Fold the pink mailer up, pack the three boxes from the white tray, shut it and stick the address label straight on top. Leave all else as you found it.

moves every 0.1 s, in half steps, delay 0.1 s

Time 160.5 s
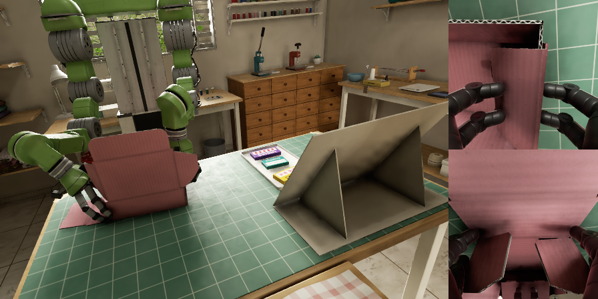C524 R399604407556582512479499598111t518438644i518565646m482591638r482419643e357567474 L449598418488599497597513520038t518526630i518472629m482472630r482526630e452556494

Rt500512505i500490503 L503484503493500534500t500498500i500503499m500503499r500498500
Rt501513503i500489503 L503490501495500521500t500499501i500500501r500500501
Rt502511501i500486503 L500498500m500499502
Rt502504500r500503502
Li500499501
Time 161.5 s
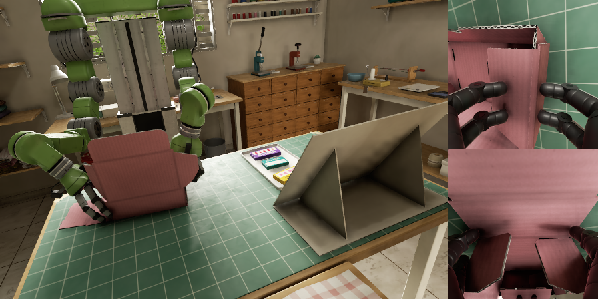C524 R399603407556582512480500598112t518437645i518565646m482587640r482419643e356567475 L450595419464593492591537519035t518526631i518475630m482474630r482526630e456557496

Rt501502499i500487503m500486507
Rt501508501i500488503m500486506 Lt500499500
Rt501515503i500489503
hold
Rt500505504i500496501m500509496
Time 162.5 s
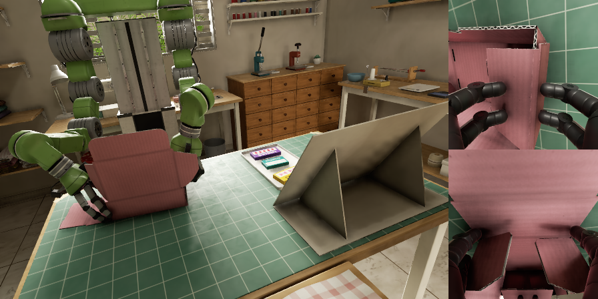C524 R399603407556582510481501598110t517440649i518566646m482593637r482421644e356568475 L450595419464593492591537519036t518526631i518474630m482474630r482526630e456557496

hold
Rt501496497i500495501m500495502
Rt502493496i500492502m500488507
Rt502492495i500490502m500486507
Rt502495496i500487503m500486507
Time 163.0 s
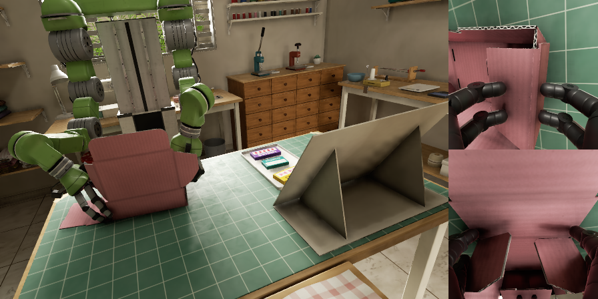C524 R399603407556582512480500598113t518436645i518565646m482587641r482420644e356567475 L450595419464593492591537519036t518526631i518474630m482474630r482526630e456557496

Rt501501499m500486507
Rt500511502m500486506
Rt499521505m500486506
Rt498522504m500486505
Rt500502503i500498501m500499500
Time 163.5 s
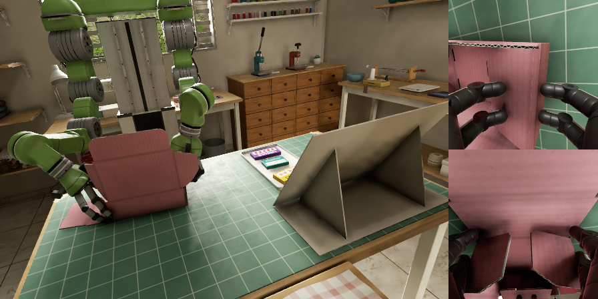C524 R399603407556582512480499598111t519438644i518565646m482576646r482420644e356567474 L450595419464593492591537519036t518526631i518474630m482474630r482526630e456557496

Rt500503503i500495501
Rt500505504i500492502
Rt500507504i500490502m500497501
Rt501510502i500487503m500496502
Rt502507501i500486503m500494503
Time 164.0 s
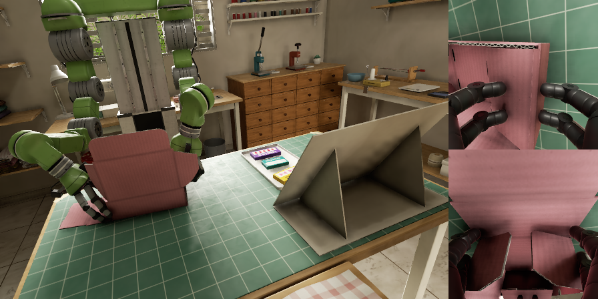C524 R399603407556582510481501598111t518439648i518565646m482577645r482420644e356568475 L450595419464593492591537519036t518526631i518474630m482474630r482526630e456557496

Rt502500499 L497504499502500489500
L496508499506500475500
L496512499507500466500
L496516499508500463500
L497520499507500466500
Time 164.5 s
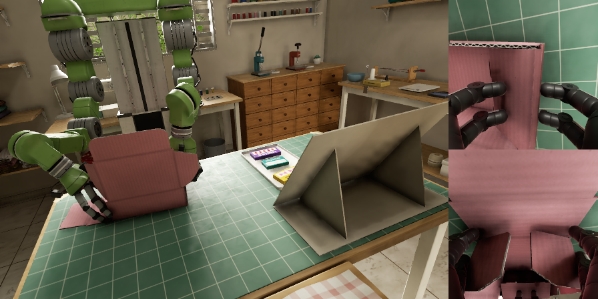C524 R399603407556582511480500598111t518437647i518564646m482576646r482420644e356567475 L450597419478598495595522520036t518525631i518474630m482474630r482526630e454556495

L499524498505500473500
L500528500503500480500
L500528500502500489500
L500526500502500495500
R503514503 L502522499
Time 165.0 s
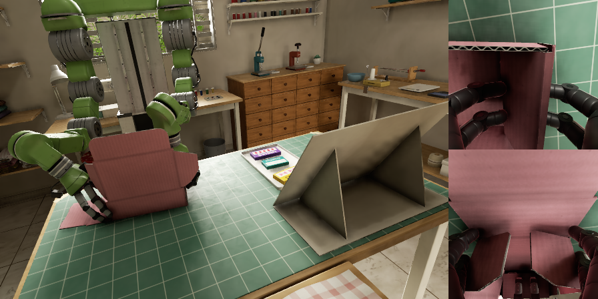C524 R399603407556582511480500598111t518437647i518564646m482576646r482420644e356567475 L450604419501600500598499520036t518526631i518474630m482474630r482526630e449556494

R503510503
R503506503
R503502503t500504500i500498501m500500499 L501502502
R503498503t500502499i500497500m500501499
R502498506t499501499
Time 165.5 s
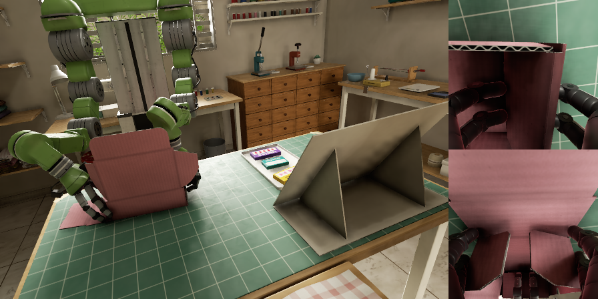C524 R399603407556582512480500598111t519437646i518564647m482576646r482420644e356567475 L450606419501600501598499520036t518526631i518473630m482474630r482527630e449557494

Rt499502499i500495500
R500498506t499505500i500494500m500498501
R500500506t500508501i500494501m500497502
R501504504
R501508502t501503502i500499501m500498501
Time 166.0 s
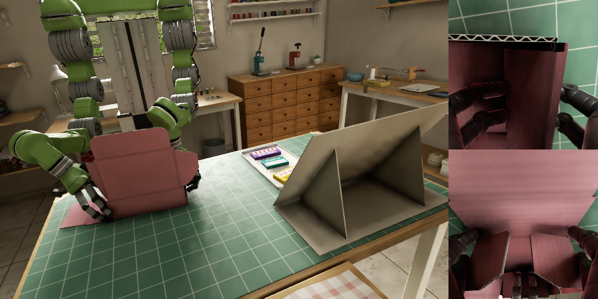C524 R399603408556582511480500598111t518436645i518563646m482578645r482419644e356568476 L450606419501600501598499520036t518526631i518473630m482474630r482527630e449558494

R501510502t501507503i500498502m500496502
R501512502t501511503i500497502m500493502
Rt501514502i500495503m500491503
Rt501512502i500493503m500490504
Rt501511501i500490503m500491504
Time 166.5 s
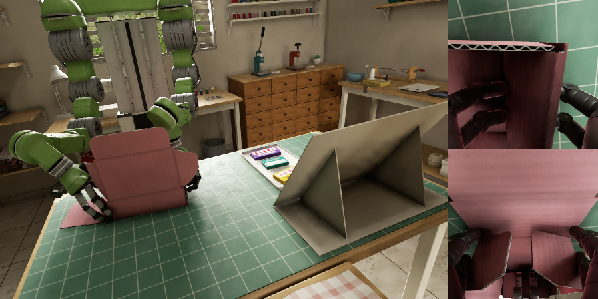C524 R399603408556582511480500598111t518438647i518565647m482576645r482421644e356568476 L450606419501600500598499520037t518526631i518473630m482474630r482527630e449558494

Rt501509501i500488502
Rt500500499i500497500m500503499
Rt500503499i500499499m500505497
Ri500499499m500507496
Rt500505500i500497499
Rt500508501i500494501m500501499
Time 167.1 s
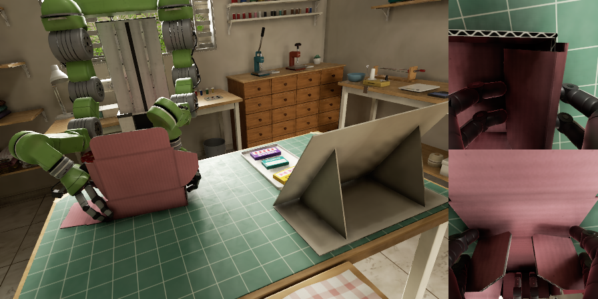C524 R399603408556582512480500598111t518438645i518565645m482582642r482420644e356568475 L450606419501600501598499520036t518526631i518473630m482474630r482527630e449558494

Rt500511501i500492502m500495502
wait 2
Rt501501502i500496502m500496503
Rt501503503i500494504m500495504
Rt501506504
Rt502508503m500492505
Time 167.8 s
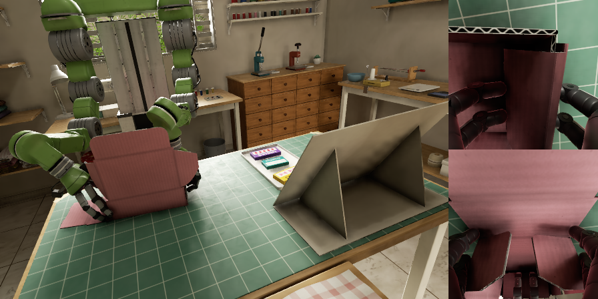C524 R399603408556582511480500598111t518438647i518564646m482582643r482421644e356568476 L450606419501600500598499520037t518526631i518473630m482474630r482527630e449558494

Rt502510502i500492503m500489505
Rt502504500i500490502m500493503
hold
hold
L502500499t500498499i500502499m500502500r500498499
L504500501t500493497i500509497m500509497r500490497
